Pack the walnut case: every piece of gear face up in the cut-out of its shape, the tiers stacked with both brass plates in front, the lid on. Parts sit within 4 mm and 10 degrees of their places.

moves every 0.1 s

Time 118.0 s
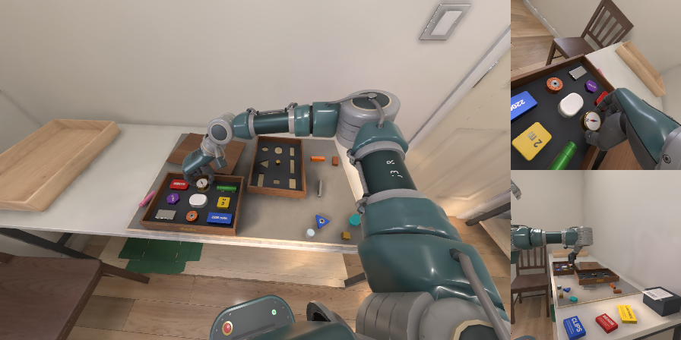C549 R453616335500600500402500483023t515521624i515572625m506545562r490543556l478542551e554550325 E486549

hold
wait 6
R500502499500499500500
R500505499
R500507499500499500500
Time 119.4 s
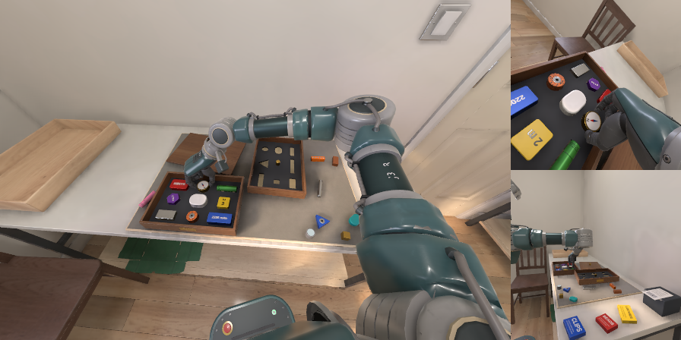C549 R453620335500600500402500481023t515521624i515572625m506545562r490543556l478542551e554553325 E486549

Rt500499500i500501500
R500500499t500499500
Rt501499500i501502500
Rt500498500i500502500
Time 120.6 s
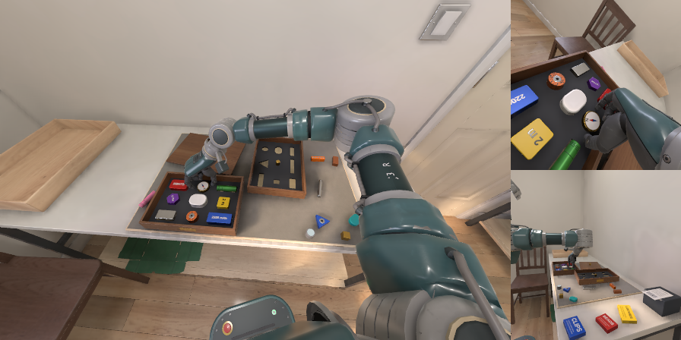C549 R453620335500600500402500481034t515514624i515582625m506543573r490540565l479539559e554553325 E486549

Ri500499500m500500501r500500501
R499499499
R499496499
R500491499i500499500
R500483498i500499500
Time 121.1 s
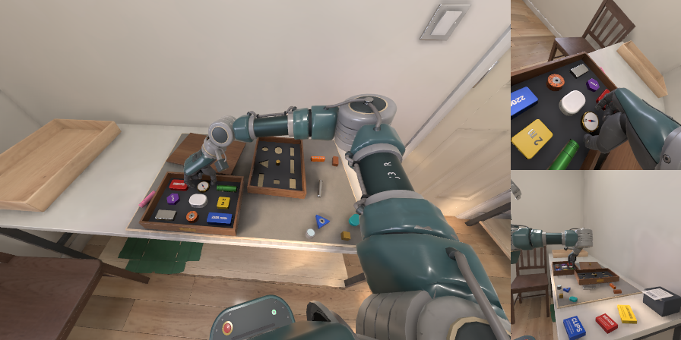C549 R453619335500600500402500481033t515514624i515581625m506543574r490540566l478539560e554552325 E486549

R501477499
R508474502i500499500e510486497
R516473505
R517479506
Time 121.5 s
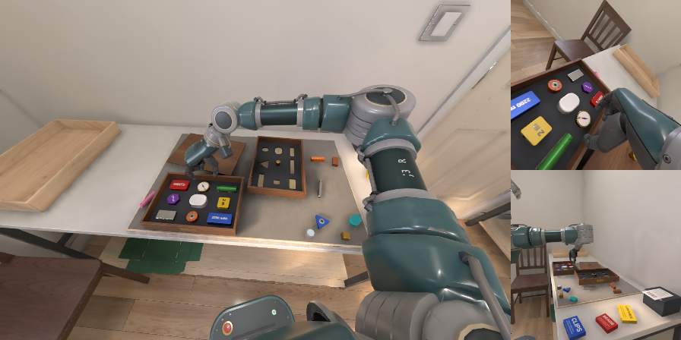C549 R457608337500600500402500481033t515514624i515580625m506543574r490540566l478539560e558547324 E486549

R512488504
R505495501
R501498500
hold
hold
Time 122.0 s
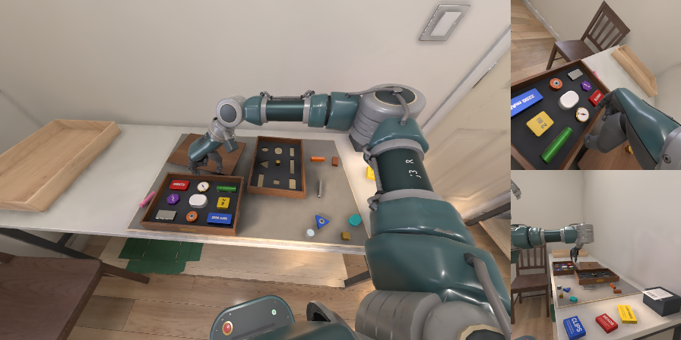C549 R460606338500600500402500481033t515514624i515580625m506543574r490540566l478539560e561546323 E486549

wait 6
Rt500498501i500503501
Rt500490501i500511501
Rt500481501i500519500
Rt500478499i500520498
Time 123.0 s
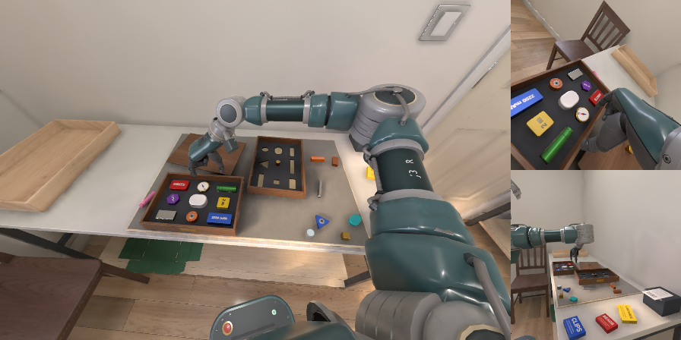C549 R460606338500600500402500481048t515504625i515591626m506543574r490540566l478539560e561546323 E486549

Rt500483497i500515497
hold
Rt500497499
hold
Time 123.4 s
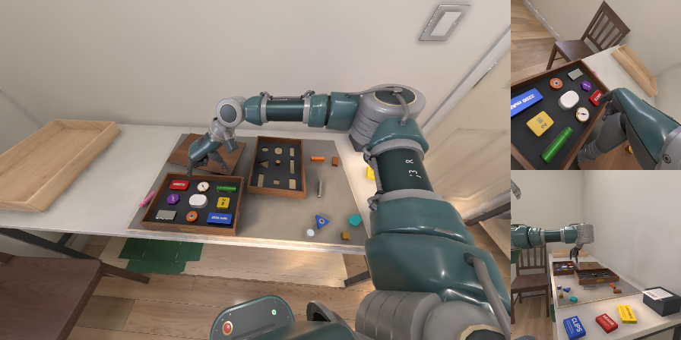C549 R460606338500600500402500481072t515488623i515606623m506543574r490540566l478539560e561546323 E486549

hold
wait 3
R500494499
R503488500500499500500t500507501i500491502
R514486504500495500500t500513501i500486502
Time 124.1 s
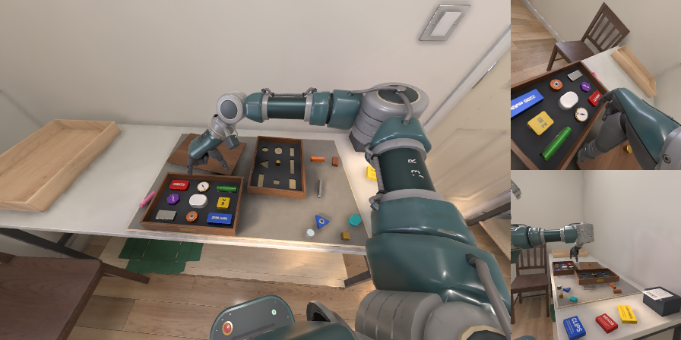C549 R461603338500600500402500480065t515492624i515601625m506543574r490540566l478539560e562546323 E486549

R527488510500490500500t500515500i500483497
R539497515500486500500t500512495i500487492e520509494
R545507517500484500500t500512489i500489486e521512493
R547512518500483500500t501512484i501489486e518516494
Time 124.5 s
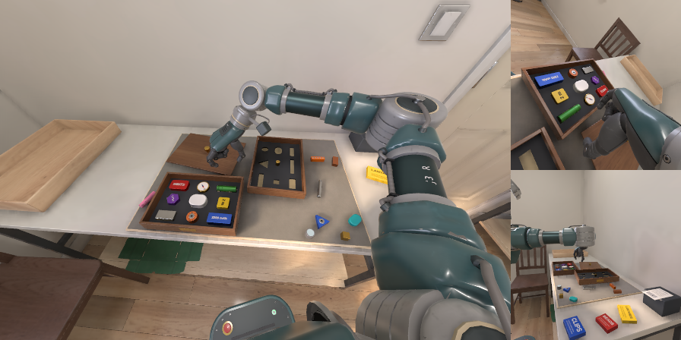C549 R478603345500600500408500460038t515510617i515581614m506543574r490540566l478539560e570549320 E486549

R547512518500482500500t501510487i502490491e515514494
R547512519500482500500t501511492i502490496e511509495
R547512519500483499500t501510497i501494499
R547511518500483499500t501505499i501495499
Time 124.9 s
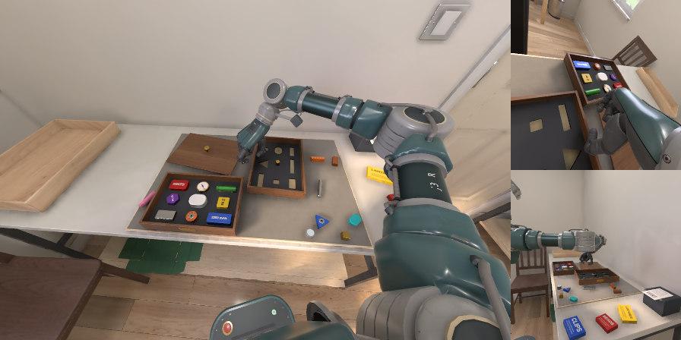C549 R498608354499600500421499439019t517523607i517570608m506543574r490540566l478539560e575554318 E486549

R547512517500483499500i500497500
R544511517501484500500i500498500
R537509515501486500500t500501500e498502501
R526506510500489499500t499500500i500499500
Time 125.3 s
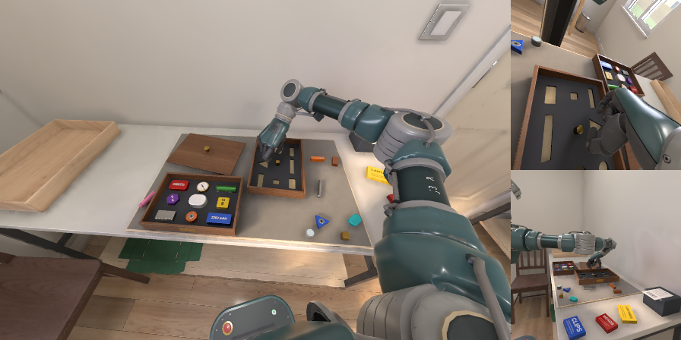C549 R515612361499600500436499423017t517523606i517568608m506543574r490540566l478539560e576557317 E486549

R516504505500493499500t500503499i501496499m500500499r500500499l501500499
R507502502t500501500i500499500m499500500r499500500l501500500
Rt501502500i500501500m500500501r499500500
Rt500501500m500500501r500500501
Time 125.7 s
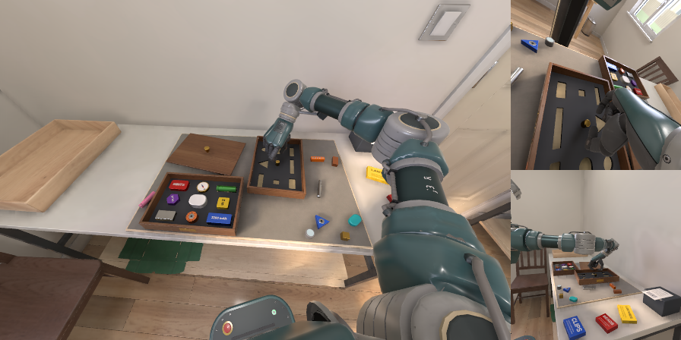C549 R518613362499600500440499420015t517525606i517567608m506543574r490540566l479539560e575557317 E486549

Rt500501500
hold
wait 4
R500505498
R500512499501500499500
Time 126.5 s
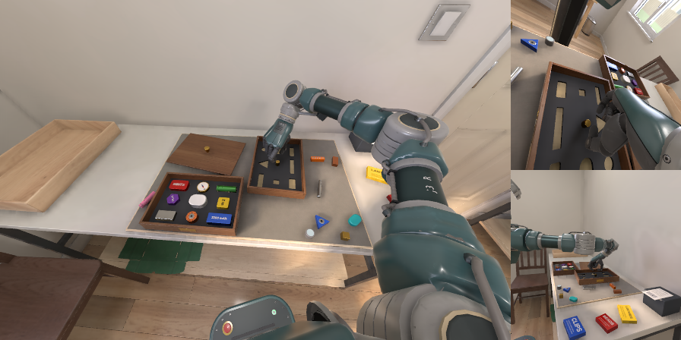C549 R518615362499600500439500420014t517526606i517568608m506543575r490540566l479539560e575557317 E486549

R500518499
R500520499
R500518499
R500514499
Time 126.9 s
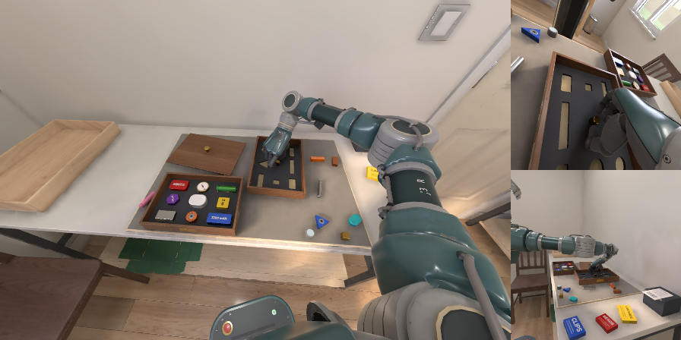C549 R519622362500600500439500420014t517526606i517568608m506543575r490540566l479539560e575561317 E486549

R499507499
hold
hold
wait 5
Rt500505500i500495500
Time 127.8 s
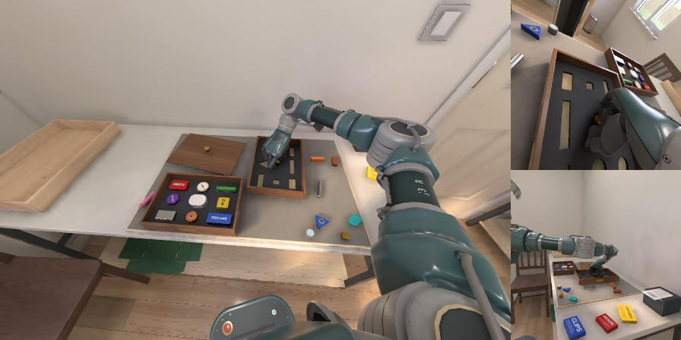C549 R518624362500600501439500420014t517526606i517568608m506543575r490540566l479539560e575562318 E486549

hold
Ri500495500
Ri500495500
Ri500495500
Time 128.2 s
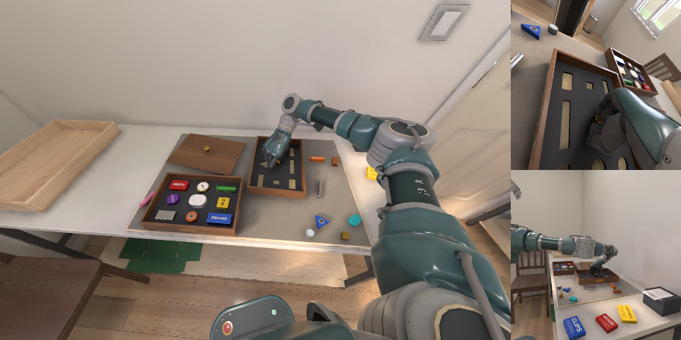C549 R518624362500600501439500420006t517531606i518562608m506543575r490540566l479539560e575562318 E486549

Rt500501500i500495500
Rt501503500i501495500
Rt500499500i500499499
Rt501505497i501494496m500500498r500500498l500500499
Rt501512494i502489493m500500497r500500497l500500497
Rt502516492i503485491m500500497
Rm500500497r500500497l501500497
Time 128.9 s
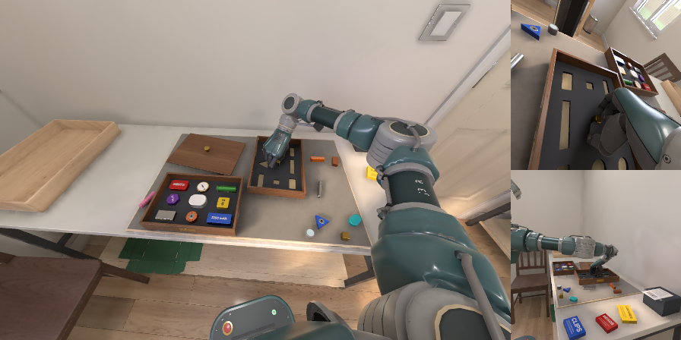C549 R518624362500600500439500420003t518533606i518559608m506543572r490540564l479539557e575562318 E486549

Rt501516492i503484491m500500497r500500497l501501497
Rt501516492m500500497
Rm500500497r500500497l500500498
Rm500500497r500500497l500500498
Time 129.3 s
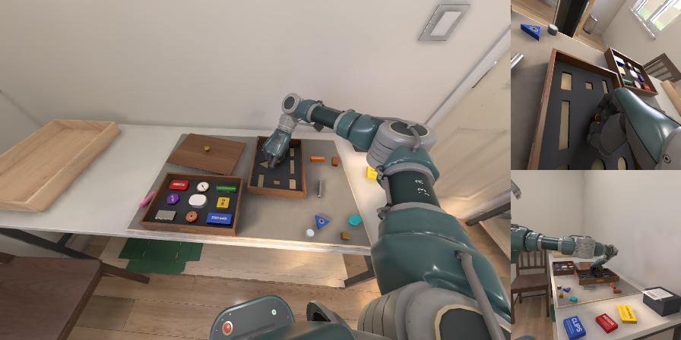C549 R518624362500600500439500420003t518533606i519559608m506543568r490540561l479540555e575562318 E486549

hold
R500499499t501516491m500500497r500501497l500501498
R500497499
R500494499
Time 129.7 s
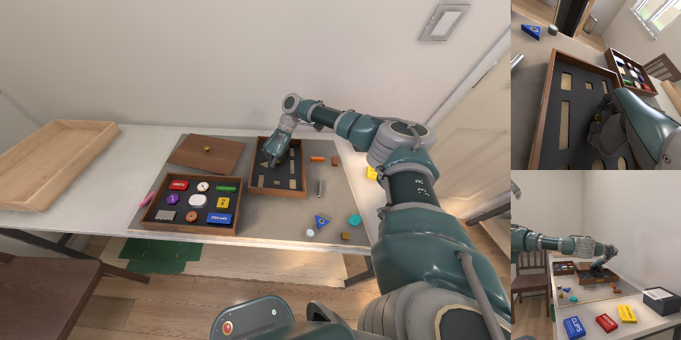C549 R519624362500600500439500420003t518533607i519559609m506543565r490541557l479541552e575562317 E486549

R499490499m500501498r499501499l500501499
R499486498
R499486498e500492500
R499487498i503484489m500501499r500502499
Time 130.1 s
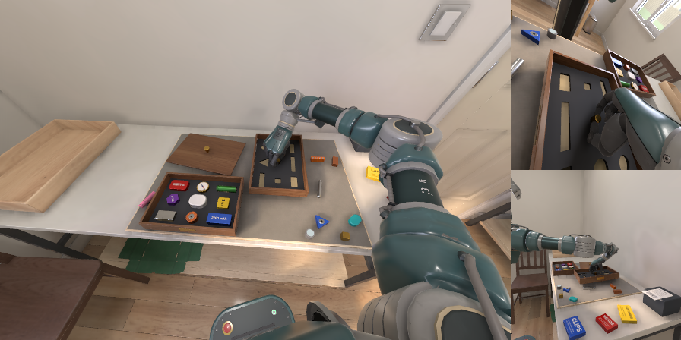C549 R519621362500600500439500420003t518533606i519559609m506544563r490541556l478541551e575560317 E486549

hold
hold
hold
hold
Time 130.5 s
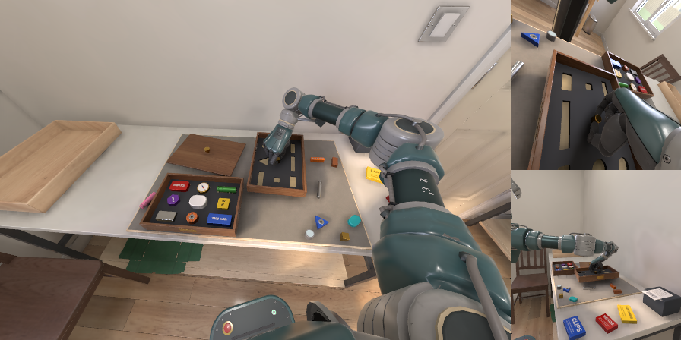C549 R518620362500600501439500420004t517533606i518559609m506545562r490543556l478542551e575560317 E486549

hold
hold
hold
hold
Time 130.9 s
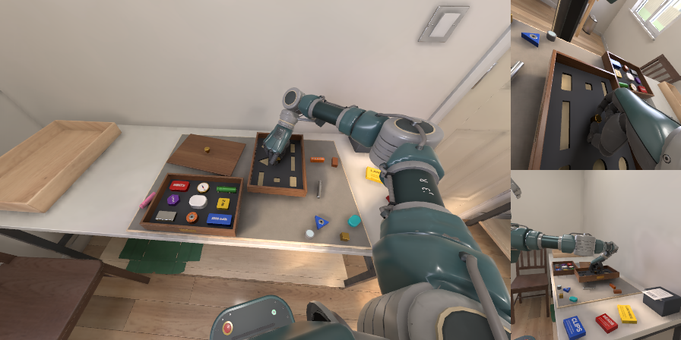C549 R518620362500600501439500420004t517533606i518559609m506545562r490543556l478542551e575560317 E486549

R499491499
R499482499
R499471498
R497466497500501500500
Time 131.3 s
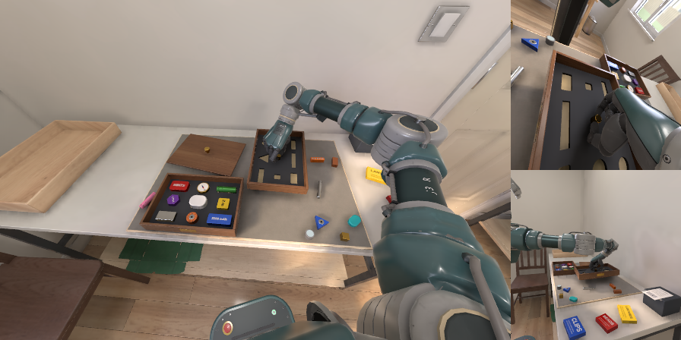C549 R518614362500600501439501420004t517533606i518559609m506545562r490543556l478542551e576558317 E486549

R489466493500506500500
R481473488500511500500e505488496
R475483484500516500500e509492495
R472492482499519500500e510497494
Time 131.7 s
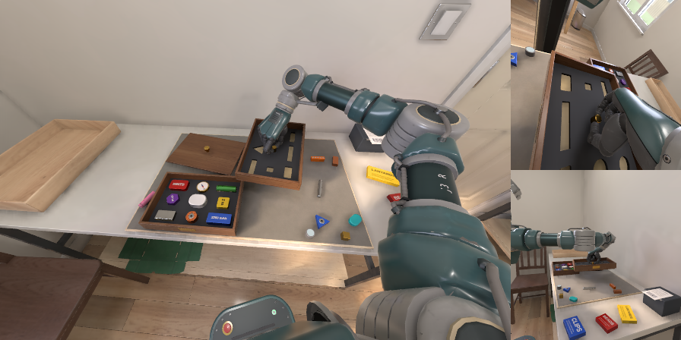C549 R512602358501600501429501430004t517533606i518559609m506545562r490543556l478542551e579552315 E486549

R469496481499520500500e508497495
R469498481500520500500
R469498481500520500500
R469498481500520501500
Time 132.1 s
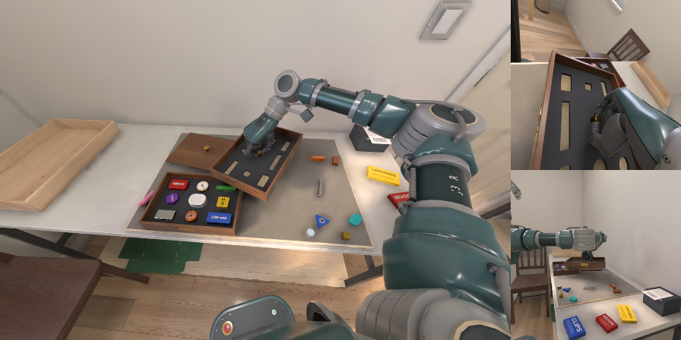C549 R501601351501600500413501450004t517533606i518559609m506545562r490543556l478542551e582550314 E486549

R469498480500520501500
R470498480501520500500e501492499
R469498481501520500500e497488501
R469498481500520500500
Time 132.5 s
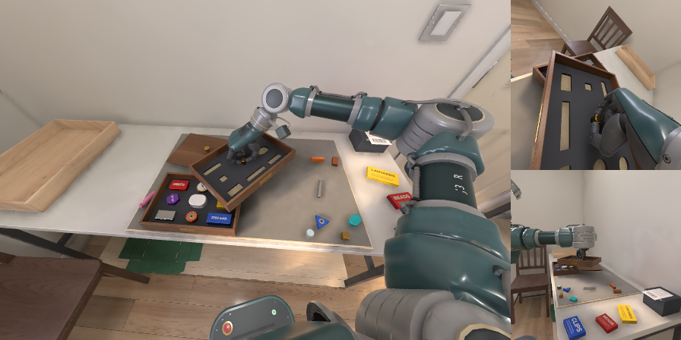C549 R486602342501600500402501481004t517533606i518559609m506545562r490543556l478542551e582548313 E486549

R469499481500520500500
R469498481500520500500
R469498480500520501500
R469497480500520501500
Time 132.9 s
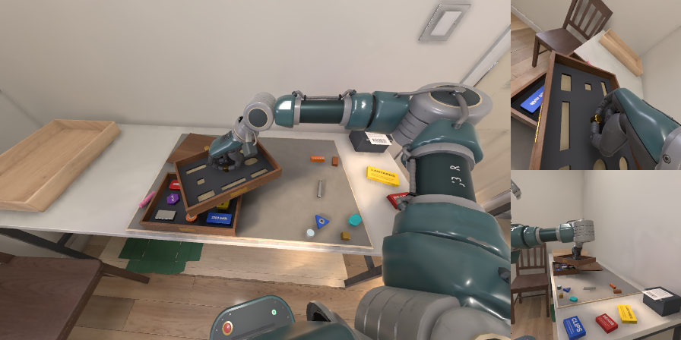C549 R474602335501600500400501509004t517533606i518559609m506545562r490543556l478542551e577542316 E486549

R469497480500520500500e475479508
R469498481500521500500e470480509
R469498481500521500500e467484509
R470499481500520500500
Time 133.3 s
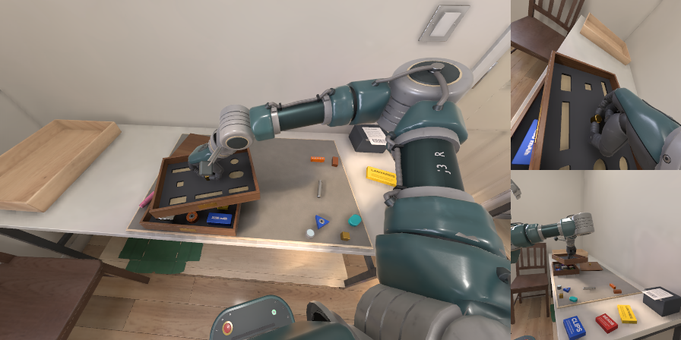C549 R463602328501600500406501534004t517533607i518559609m506545562r490543556l478542551e565535319 E486549

R474504483500518500500
R479509486500514500500
R487513491500509500500
R493512495
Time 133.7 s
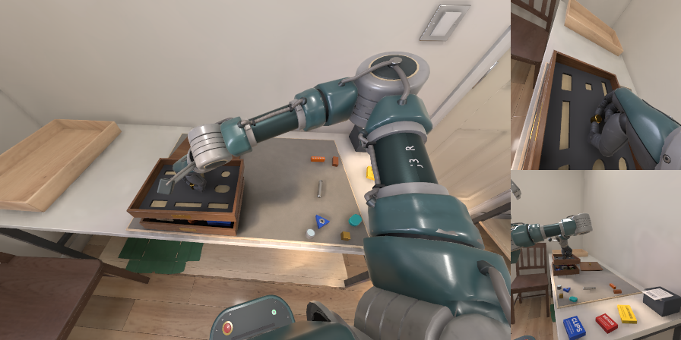C549 R453606322501600500417501555004t517533607i518559609m506545562r490543556l478542551e553535323 E486549

R498508497
R500502498500501500500
R500498499
hold
